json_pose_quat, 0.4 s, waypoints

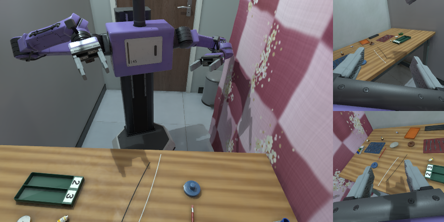R 500 -260 1149, 90 17 -41, 12 -98 -14, 63. L 411 189 1057, 49 -87 -7, -83 -44 -35, 94. Base. Camera 1131 -254 1472, -72 29 -63, 34 94 4
{"right": {"position": [0.500, -0.260, 1.149], "rotation": [0.090, -0.839, -0.014, -0.537], "gripper": 0.063}, "left": {"position": [0.411, 0.189, 1.057], "rotation": [0.234, 0.556, -0.475, 0.641], "gripper": 0.094}, "base": [0.000, 0.000, 0.000]}

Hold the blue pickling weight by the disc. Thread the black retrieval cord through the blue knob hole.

{"right": {"position": [0.524, -0.233, 1.050], "rotation": [0.038, -0.906, 0.116, -0.406], "gripper": 0.052}}
